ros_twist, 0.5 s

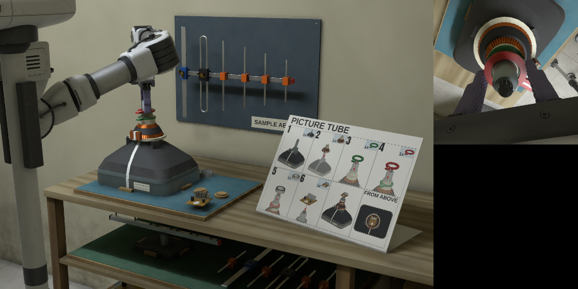R 791 152 262, 0 -2 -100, -62 -78 1, 53. Camera -603 -1188 632, 77 59 -25, 60 -80 0

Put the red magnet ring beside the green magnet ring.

twist: {linear: {x: 0.000, y: -0.001, z: -0.029}, angular: {x: 0.00, y: 0.00, z: 0.00}}
gripper: {position: 0.043}
